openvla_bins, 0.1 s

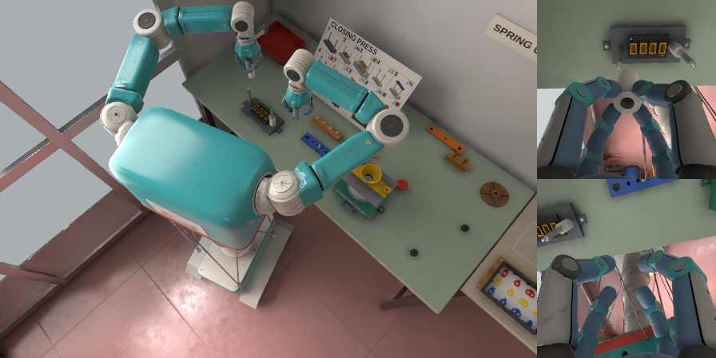R 98 -224 1144, 6 39 92, -23 90 -36, 32, tips 0 -23 123, 23 0 123, 0 23 123, -24 0 123. L -66 -412 1264, 6 39 92, 100 0 -7, 20, tips 0 17 123, 16 0 123, 0 -16 123, -17 0 123. Base. Camera 1258, -6 -39 -92

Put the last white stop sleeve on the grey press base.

128 128 128 128 128 128 66 128 128 128 128 128 128 128 128 128 128 128 128 121 132 135 131 126 127 10 128 128 128 128 128 128 128 128 128 128 128 128 127 128 127
